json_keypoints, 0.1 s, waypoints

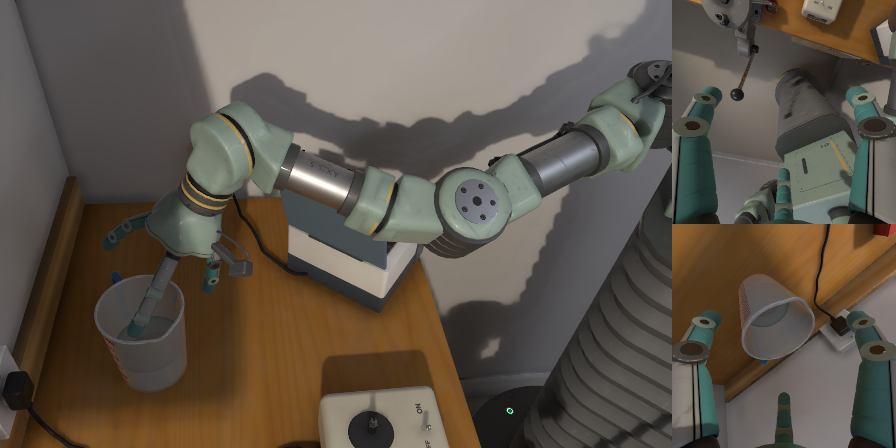R 630 -631 187, 40 -28 -87, 81 -35 48, 142, tips 0 -82 146, 71 41 146, -71 41 146. L 383 -24 503, 0 0 -100, 0 -100 0, 142, tips 0 82 147, 71 -41 147, -71 -41 147. Camera 909 -167 786, -61 -40 -69, -61 79 7
{"right": {"points": [582.2, -597.2, 291.4, 564.9, -602.2, 147.7, 695.4, -658.8, 225.4], "thumb": [0.0, -82.2, 146.3], "index": [71.0, 41.4, 146.2], "middle": [-71.0, 41.2, 146.2]}, "left": {"points": [383.5, -24.1, 623.3, 383.4, -105.2, 503.3, 382.9, 56.9, 503.3], "thumb": [0.0, 82.0, 146.6], "index": [71.1, -41.0, 146.5], "middle": [-71.1, -41.0, 146.5]}}

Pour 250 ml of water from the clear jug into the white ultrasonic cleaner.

{"right": {"points": [578.2, -601.9, 263.1, 560.9, -606.6, 119.4, 692.0, -662.3, 196.8], "thumb": [0.0, -82.4, 146.1], "index": [70.9, 41.4, 146.2], "middle": [-70.9, 41.3, 146.3]}, "left": {"points": [383.4, -24.0, 622.8, 383.4, -105.2, 502.9, 383.0, 56.9, 502.7]}}
